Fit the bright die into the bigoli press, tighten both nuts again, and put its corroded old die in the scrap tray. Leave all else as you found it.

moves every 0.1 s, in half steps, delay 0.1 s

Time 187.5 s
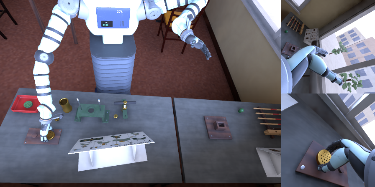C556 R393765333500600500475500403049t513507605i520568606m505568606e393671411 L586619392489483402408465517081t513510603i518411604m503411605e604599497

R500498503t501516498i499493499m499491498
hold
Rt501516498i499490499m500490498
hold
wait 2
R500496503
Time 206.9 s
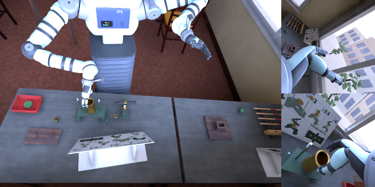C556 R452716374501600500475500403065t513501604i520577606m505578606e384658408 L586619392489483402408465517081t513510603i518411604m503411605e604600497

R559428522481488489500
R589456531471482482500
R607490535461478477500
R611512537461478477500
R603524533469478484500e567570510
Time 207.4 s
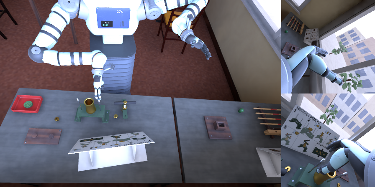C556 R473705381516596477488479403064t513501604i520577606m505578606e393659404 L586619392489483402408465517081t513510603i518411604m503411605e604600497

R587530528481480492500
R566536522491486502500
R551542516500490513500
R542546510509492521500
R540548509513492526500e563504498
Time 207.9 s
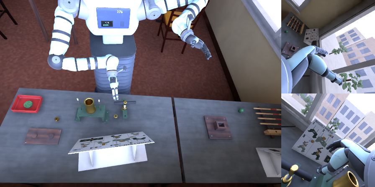C556 R493715386517594470502469405064t513501604i520577606m505578606e411672406 L586619392489483402408465517081t513510603i518411604m503411605e604600497

R537550508514494527500e567500500
R535550508515496529500e568502505
R535550508515494529500e569504509
R532544508514494524500e563504511
R526536507511496520500e554502513
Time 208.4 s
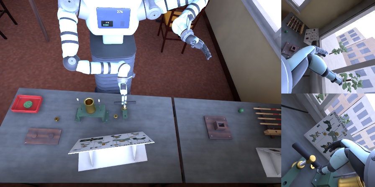C556 R503730388492598483513485402064t513501604i520577606m505578606e429673407 L586619392489483402408465517081t513510603i518411604m503411605e604599497

R517522505507498512500
R505506503504498505500
hold
R497496502500500500500
hold
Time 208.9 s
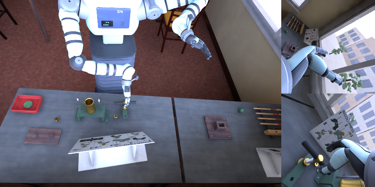C556 R506735389484598488516491402064t513501604i520577606m505578606e437674409 L586619392489483402408465517081t513510603i518411604m503411605e604599497

R498498501
R500506500t500506500i500496500m500495500
R500520500500504500500
R500530500t500506500m500495500
R498538501499502498500t500505500i500496500m500495500
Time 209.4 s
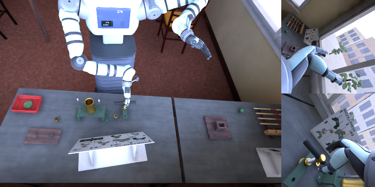C556 R507737388484598488515491401058t513505604i520575606m505575606e438675410 L586619392489483402408465517081t513510603i518411604m503411605e604599497

R498538501t500505500i500496500m500495500
R498534501t500505500i500496500m500495500
R498522501t500505500i500496500m500495500
R497508502t500504500i500495500m500495500
Rt500504500i500495500m500494500
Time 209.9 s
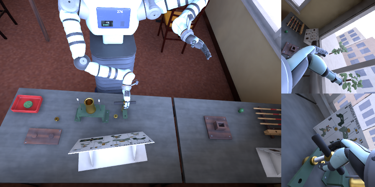C556 R507747388484598488514490401045t513512604i520569606m505568606e441678414 L586619392489483402408465517081t513510603i518411604m503411605e604599497

Rt500504500i500495500m500494500
Ri500494500m500494500
Rt500503500i500494500m500494500
Rt500504500i500494500m500494500
Ri500494500m500494500
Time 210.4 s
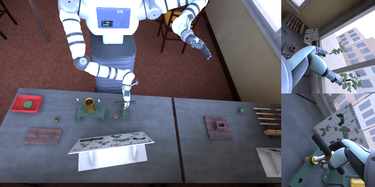C556 R507747388484598488514490401031t513517604i520561606m505559606e440678414 L586619392489483402408465517081t513510603i518411604m503411605e604599497

Rt500504500i500494500m500494500
Rt500504500i500494499m500494499
Rt499504500i500494499m500494499
Rt499504500i500494500m500494500
Rt500504500
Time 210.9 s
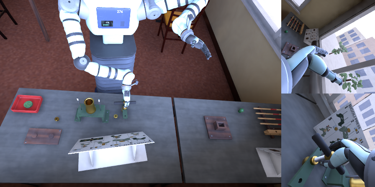C556 R507747388484598488514490401017t513522604i520552605m505550605e440678414 L586619392489483402408465517081t513510603i518411604m503411605e604599497

Rt500505500i500496500m500501500
Rt500505500
Rt501506499i499496499m500495498
Rt501511496i498494497m500491496
Rm500491497
R498494501t501512496i498493498
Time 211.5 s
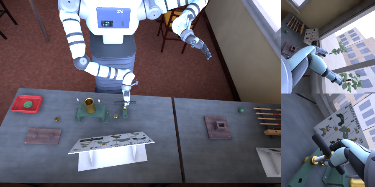C556 R507747388484598488514490401010t513526605i520548606m505547605e440678414 L586619392489483402408465517081t513510603i518411604m503411605e604599497

R498486501e502492493
R498480501t502513496i499493498
R498474501t501515495i498492497m499492496
R500476503t501517494i498491496m499491495
R500478503t501518493
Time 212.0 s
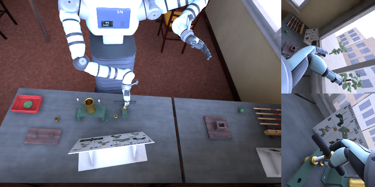C556 R507745388484598488514490401009t513526604i520548606m506546606e440677412 L586619391489483402408465517081t513510603i518411604m503411605e604599497

hold
Rt501517494
hold
R497484502
R498468504
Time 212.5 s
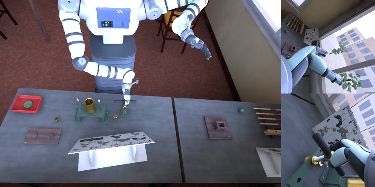C556 R507743388484598488514490401008t513526604i520548605m505546605e440676412 L586619392489483402408465517081t513510603i518411604m503411605e604599497

R498446501
R498420501500498500500e490474478
R500396503500496500500e489466473
R498376501500496500500e489464473
R497368502500496500500e493462475
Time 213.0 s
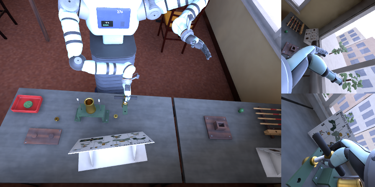C556 R507727388485598488515490402008t513526604i520548605m505546605e436672408 L586619392489483402408465517081t513510603i518411604m503411605e604599497

R497366502498496501500e498458476
R492376499500484503500e486454473
R479392496501464502500e455450469
R465416495500446500500e423454472
R457446494500436500500e403466481
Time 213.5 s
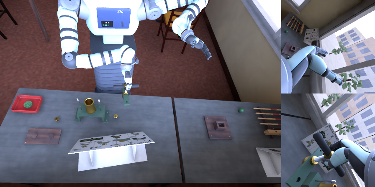C556 R505695388487598486530490405008t513526604i520548605m505546605e430660400 L587619392489483402408465517081t513510603i518411604m503411605e604599497

R453466492500432500500e394474492
R453472489500432500500e392474502
R453472489501430502500e395470510
R447472488501430502500e397468518
R428474483500436500500e390464529
